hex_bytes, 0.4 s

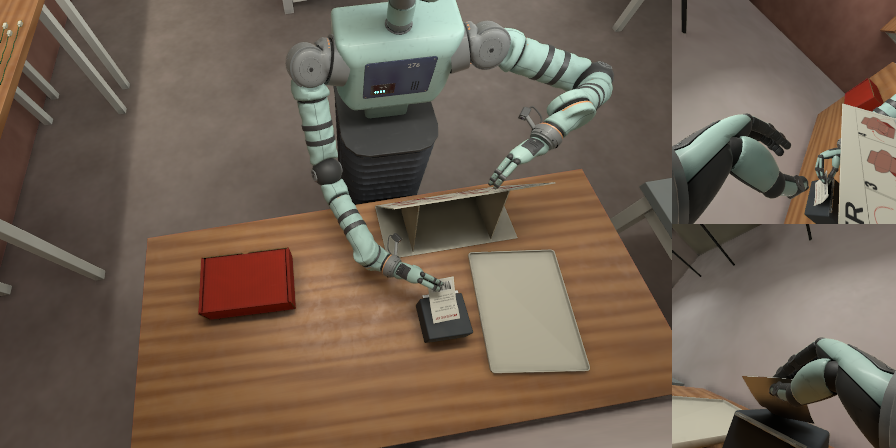R 236 930 261, 88 39 -28, 19 -81 -55, 0, tips 13 35 104, 18 43 105, 4 45 105. L 351 712 447, -37 87 -33, 65 50 58, 39, tips 13 -13 105, 17 -65 106, 3 -65 105. Base. Camera 1053, -4 90 43, 100 4 0

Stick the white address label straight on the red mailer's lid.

8FCA0562B78E7ED747FFF8048077F37FA7FD803800800800800800800800800800849800800800800800800800800800800800800
